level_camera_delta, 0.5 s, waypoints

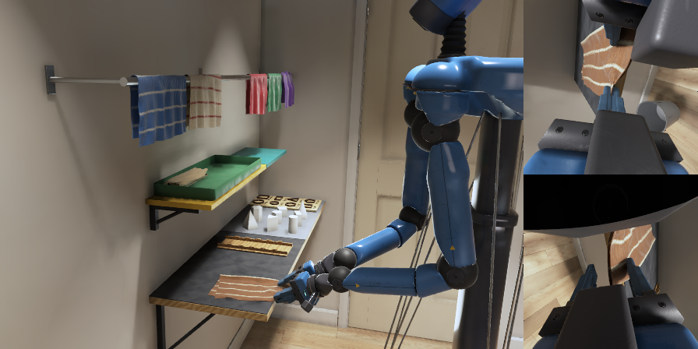R 95 720 1437, -83 55 9, -54 -83 15, 56. L 67 696 1345, -77 48 41, 47 87 -13, 3. Base. Camera 1468, 0 22 98, 100 -2 0

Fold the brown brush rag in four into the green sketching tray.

R496495503504502509476 L500500500500500500497
